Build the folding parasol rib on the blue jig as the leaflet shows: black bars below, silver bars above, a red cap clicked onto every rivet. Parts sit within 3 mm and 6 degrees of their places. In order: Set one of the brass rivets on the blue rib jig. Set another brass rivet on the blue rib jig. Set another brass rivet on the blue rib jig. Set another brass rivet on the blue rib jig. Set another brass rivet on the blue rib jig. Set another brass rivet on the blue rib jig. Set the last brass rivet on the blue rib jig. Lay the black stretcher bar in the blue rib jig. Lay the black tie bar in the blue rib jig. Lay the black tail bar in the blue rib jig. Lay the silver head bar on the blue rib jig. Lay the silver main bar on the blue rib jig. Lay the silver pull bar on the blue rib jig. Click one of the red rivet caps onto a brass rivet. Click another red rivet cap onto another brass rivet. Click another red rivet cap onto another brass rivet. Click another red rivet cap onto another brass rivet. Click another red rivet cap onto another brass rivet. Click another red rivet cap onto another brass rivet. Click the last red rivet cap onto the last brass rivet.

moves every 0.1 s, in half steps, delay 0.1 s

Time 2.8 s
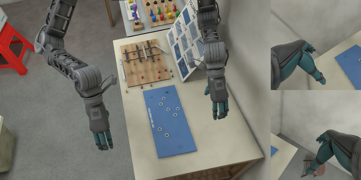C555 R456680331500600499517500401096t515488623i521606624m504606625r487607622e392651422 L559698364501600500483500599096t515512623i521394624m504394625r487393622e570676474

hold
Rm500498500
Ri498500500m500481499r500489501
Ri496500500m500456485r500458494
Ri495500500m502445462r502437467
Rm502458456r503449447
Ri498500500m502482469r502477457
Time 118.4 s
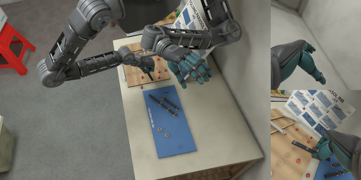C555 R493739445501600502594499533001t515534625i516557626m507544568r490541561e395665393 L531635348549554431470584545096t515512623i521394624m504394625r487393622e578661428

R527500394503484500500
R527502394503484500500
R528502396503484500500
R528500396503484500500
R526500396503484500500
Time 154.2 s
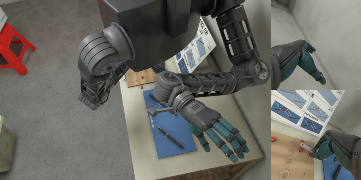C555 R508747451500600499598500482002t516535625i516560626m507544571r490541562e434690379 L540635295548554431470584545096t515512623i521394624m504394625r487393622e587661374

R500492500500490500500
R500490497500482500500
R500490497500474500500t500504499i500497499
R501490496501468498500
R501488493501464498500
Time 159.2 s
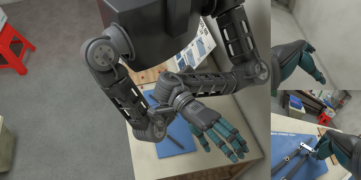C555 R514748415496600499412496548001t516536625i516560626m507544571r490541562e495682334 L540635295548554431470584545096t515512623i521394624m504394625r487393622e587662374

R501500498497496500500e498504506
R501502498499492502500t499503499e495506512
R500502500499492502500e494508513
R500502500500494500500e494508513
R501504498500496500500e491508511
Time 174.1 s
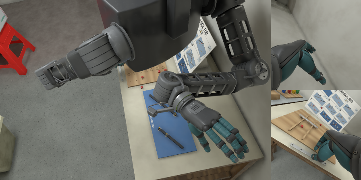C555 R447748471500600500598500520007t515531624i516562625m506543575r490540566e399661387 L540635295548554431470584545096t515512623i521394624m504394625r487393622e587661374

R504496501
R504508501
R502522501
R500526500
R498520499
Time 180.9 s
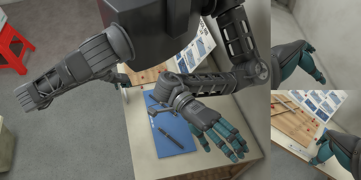C555 R457747430500600500598500521051t515504626i514595627m506543574r490540566e391653358 L540635295548554431470584545096t515512623i521394624m504394625r487393622e587661374

hold
hold
hold
Rt500504501i500498501
R500498500t500516501i500488501
R498500499t500516499
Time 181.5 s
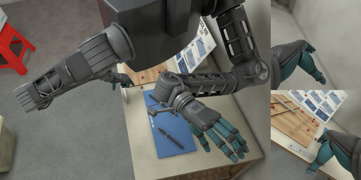C555 R457747430500600500598500521068t515490624i515603625m506543574r490540566e391653358 L540635295548554431470584545096t515512623i521394624m504394625r487393622e587661374

Rt500513496i500488496
R501504498t500509490i500489488
R501504498t501511485i501487483
R501504498t501510487i501489487
R500504500500498500500t501512491i501490493
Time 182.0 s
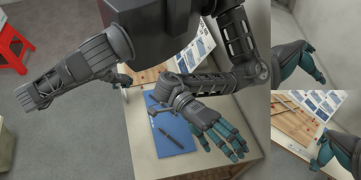C555 R457748429500600500598500521033t516513612i516579611m506543574r490540566e391654358 L540635295548554431470584545096t515512623i521394624m504394625r487393622e587661374

R500504500t501510497i501490499
R500506500t501506499i501495500
R500506500t501507500i501495500
R500506500500498500500t499497500i500498499
R500506500t500502498i501493497m500500498r500500498
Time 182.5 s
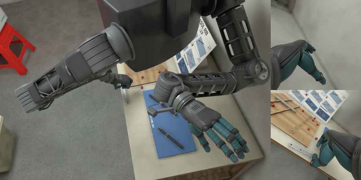C555 R457749429500600500598500522015t517526607i517568608m506543574r490540566e391654358 L540635295548554431470584545096t515512623i521394624m504394625r487393622e587661374

R498506499t500501500i500498500m500500501r500500501
R500506500m500500501r500500501
R500506500500498500500t500501500i500499500m500500501r500500501
R500506500t501507497i501493497m500500498r500500498
R500506500t500502499i500498499m500501500r500500499
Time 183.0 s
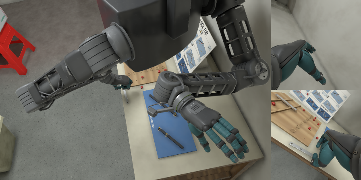C555 R457751429500600500597500524012t517527606i518565607m506543574r490540566e392655358 L540635295548554431470584545096t515512623i521394624m504394625r487393622e587661374

R500506500t500500501i499502501m500500501r500500501
R500506500500498500500r500500501
R500506500
R500506500
R500506500
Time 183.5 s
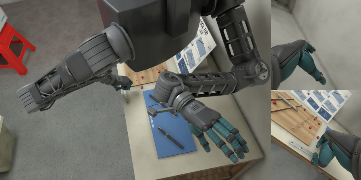C555 R457753429500600500597500525011t517528606i517565607m506543575r490540566e392656358 L540635295548554431470584545096t515512623i521394624m504394625r487393622e587661374

R500506500
R500510500
R500518500
R500522500
R500520500
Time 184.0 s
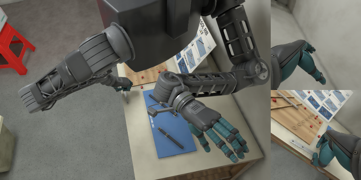C555 R457756429500600500597500524011t517528606i517565607m506543575r490540566e393657359 L540635295548554431470584545096t515512623i521394624m504394625r487393622e587661374

R500516500
R500512500
R500506500
R500502500
hold
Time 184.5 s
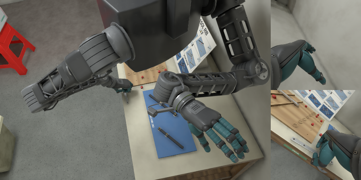C555 R457759429500600500597500524011t517528606i517565607m506543575r490540566e394659360 L540635295548554431470584545096t515512623i521394624m504394625r487393622e587661374

hold
R500508500
R500516500
R502518501
R502514501
hold
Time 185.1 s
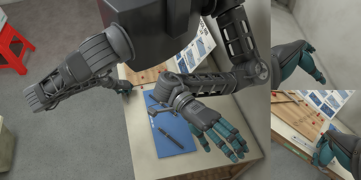C555 R457762429500600500597500524011t517528606i517565607m506543575r490540566e394660361 L540635295548554431470584545096t515512623i521394624m504394625r487393622e587661374

hold
Rt500505500i500496501
hold
Ri500495500
R498502499i501495500
Rt501502500i501495500
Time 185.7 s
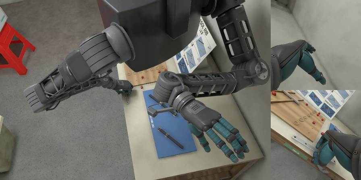C555 R457763429500600500597500524005t517532607i518562608m506543574r490540566e395660361 L540635295548554431470584545096t515512623i521394624m504394625r487393622e587661374

Rt500502500i500495500
Rt500499500i500499500
Rt500500499i500498499m500500499r500500499
Rt501502498i501497498m500500497r500500497
R500496500
R500488500t500504499i500496499m500500497r500500497
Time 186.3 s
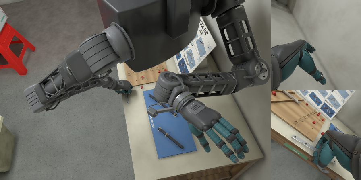C555 R457763429500600500597500525002t518533606i519557607m506543573r490540564e395660361 L540635295548554431470584545096t515512623i521394624m504394625r487393622e587661374

R500480500i500496499m500500497r500500497
R500474500m500500497
R500470500t500504498i501496498m500500497r500500497
R499470502m500500497
R500472500
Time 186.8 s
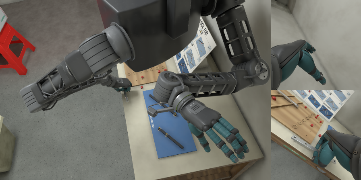C555 R457756429500600500597500525001t517534606i519557608m506543568r490540560e393658360 L540635295548554431470584545096t515512623i521394624m504394625r487393622e587661374

R500474500m500501497r500501498
R500482500
R500488500
R500494500
hold
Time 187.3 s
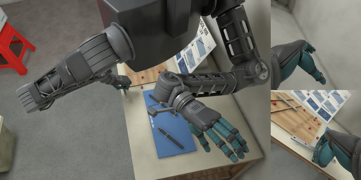C555 R457751429500600500597500525002t517534606i519557608m506544565r490541558e392655358 L540635295548554431470584545096t515512623i521394624m504394625r487393622e587661374

hold
R507484495500502500500
R517470486500504500500
R537466466500508500500
R560472448500512500500e504502477
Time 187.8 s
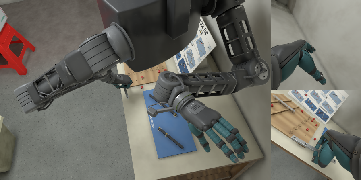C555 R459747427500600500597500522002t517534606i519557608m506544565r490541557e391653357 L540635295548554431470584545096t515512623i521394624m504394625r487393622e587661374

R576480436500518497500
R582488431500522497500
R584492429500528497500
R586496426500532497500
R585500428500534497500
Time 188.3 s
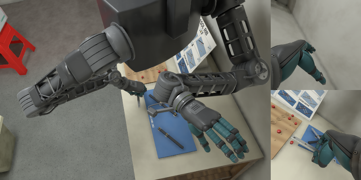C555 R481743409502600500600498502002t517534606i519557608m506544565r490541557e393656354 L540635295548554431470584545096t515512623i521394624m504394625r487393622e587661374

R585500428498534499500
R585500428498534499500
R585500428498534496500e535548517
R585504428498532496500
R582508431498526499500
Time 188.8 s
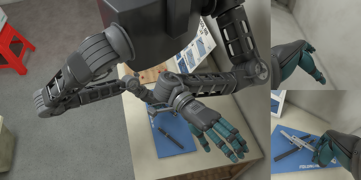C555 R504743390504600498595496471002t517534606i519557608m506544565r490541557e400667358 L540635295548554431470584545096t515512623i521394624m504394625r487393622e587661374

R573512439498522499500
R560516448498518499500
R542520463498512499500
R528522476498508499500
R515522489
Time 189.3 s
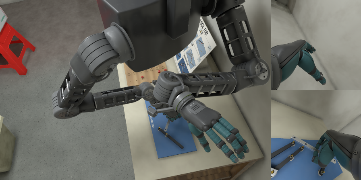C555 R521747376504600497589495455002t517534606i519557608m506544565r490541557e411678363 L540635295548554431470584545096t515512623i521394624m504394625r487393622e587662374

R503522497
R497518500
R499512502t501503499i501495497r500501500
hold
R500502500
